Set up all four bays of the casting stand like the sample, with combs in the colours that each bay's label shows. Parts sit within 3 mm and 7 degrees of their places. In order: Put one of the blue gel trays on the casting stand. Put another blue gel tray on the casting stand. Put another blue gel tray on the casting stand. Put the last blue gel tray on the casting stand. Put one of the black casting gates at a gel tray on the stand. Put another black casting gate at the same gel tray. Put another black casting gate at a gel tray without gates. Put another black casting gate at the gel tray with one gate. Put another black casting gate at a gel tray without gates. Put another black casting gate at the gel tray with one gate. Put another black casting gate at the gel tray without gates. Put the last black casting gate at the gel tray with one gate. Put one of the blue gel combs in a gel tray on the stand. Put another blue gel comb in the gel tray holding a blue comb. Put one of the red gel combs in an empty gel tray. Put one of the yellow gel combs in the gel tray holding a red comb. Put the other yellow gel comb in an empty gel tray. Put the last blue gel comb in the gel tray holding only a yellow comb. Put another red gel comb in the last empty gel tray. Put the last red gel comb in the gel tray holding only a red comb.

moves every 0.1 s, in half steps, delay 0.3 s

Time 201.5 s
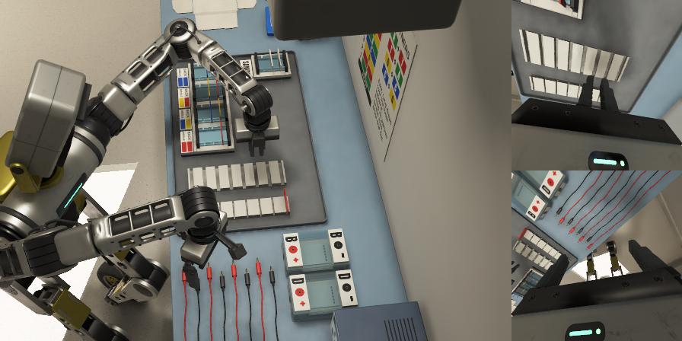C556 R476810401500600500458500409110e407771387 L505861502499600500599501511014e459802553

L548552444
L532556463
L518550482
L507536495
L503520499
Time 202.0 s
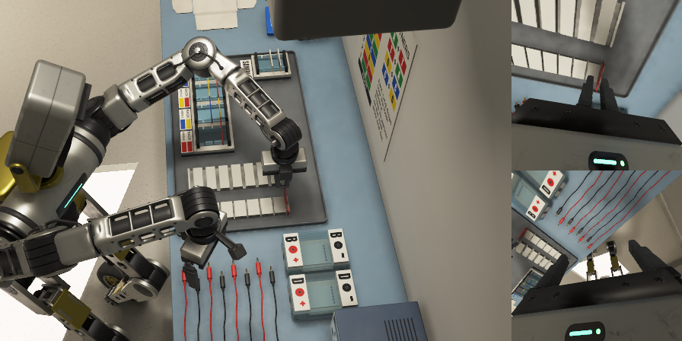C556 R476810401500600500458500409110e407771387 L520870483500600500599500511014e470800531

L500508500
hold
hold
hold
L499514502
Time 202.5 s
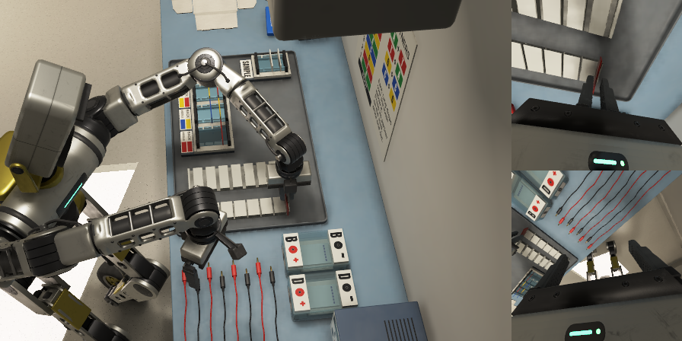C556 R476810401500600500458500409110e407771387 L521876482500600500599500511014e471802530

L499526502
L501530503
L500526500
L500516500
hold
